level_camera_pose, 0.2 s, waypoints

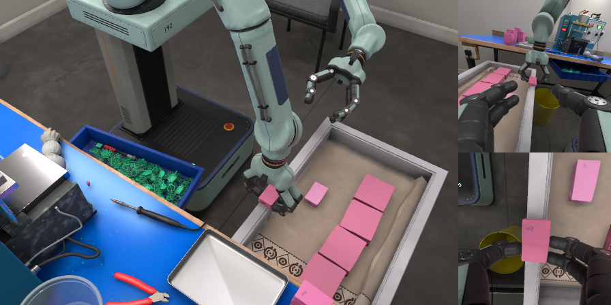R 102 867 556, 0 100 0, 81 0 -59, 40, tips 0 -31 159, 15 31 160, -15 31 160. L 262 725 776, -57 25 -78, -82 -23 52, 63, tips 0 44 177, 15 -42 178, -15 -42 178. Camera 1495, 0 77 64, 100 0 0
R526717389500600500581500441040t500500500i500500500m500500500 L566681444443525422418477552063t500500500i500500500m500500500

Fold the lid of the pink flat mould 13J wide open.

R526717389500600500581500442025t500504499i500497499m500497499
